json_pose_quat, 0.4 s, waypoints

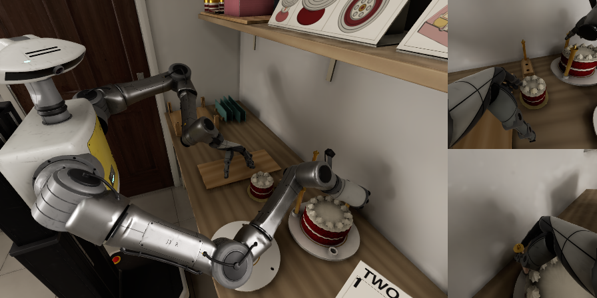R 875 -327 138, 60 34 -72, 47 -88 -3, 2, tips 16 37 133, 18 62 135, 7 49 68, -11 46 60. L 579 -44 121, 5 -41 -91, -98 -17 2, 104, tips 9 10 133, 24 -113 135, 7 -113 136, -11 -113 131. Base. Camera 281 -651 709, 29 76 -58, 93 -37 -2
{"right": {"position": [0.875, -0.327, 0.138], "rotation": [0.103, -0.902, -0.219, -0.358], "gripper": 0.002, "thumb": [0.016, 0.037, 0.133], "index": [0.018, 0.062, 0.135], "middle": [0.007, 0.049, 0.068], "ring": [-0.011, 0.046, 0.060]}, "left": {"position": [0.579, -0.044, 0.121], "rotation": [0.145, 0.750, -0.627, 0.153], "gripper": 0.104, "thumb": [0.009, 0.010, 0.133], "index": [0.024, -0.113, 0.135], "middle": [0.007, -0.113, 0.136], "ring": [-0.011, -0.113, 0.131]}, "base": [0.000, 0.000, 0.000]}

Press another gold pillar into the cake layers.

{"right": {"position": [0.874, -0.327, 0.140], "rotation": [0.103, -0.901, -0.219, -0.359], "gripper": 0.001, "thumb": [0.016, 0.036, 0.133], "index": [0.017, 0.063, 0.135], "ring": [-0.011, 0.046, 0.061]}, "left": {"position": [0.578, -0.044, 0.122], "thumb": [0.008, 0.010, 0.133], "index": [0.025, -0.114, 0.134], "middle": [0.006, -0.113, 0.136]}}
